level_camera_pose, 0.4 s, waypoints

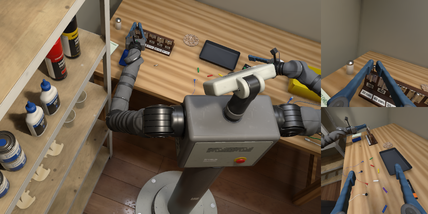R 576 1327 1042, -72 55 42, 51 2 86, 124. L 29 1372 1300, 3 8 100, 100 -3 -3, 7. Camera 1495, 10 86 50, 99 -11 0
R644832510428555542551502586124 L507843575503508600600497497007

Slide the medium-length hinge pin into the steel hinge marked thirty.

L507843575503507600600498497008
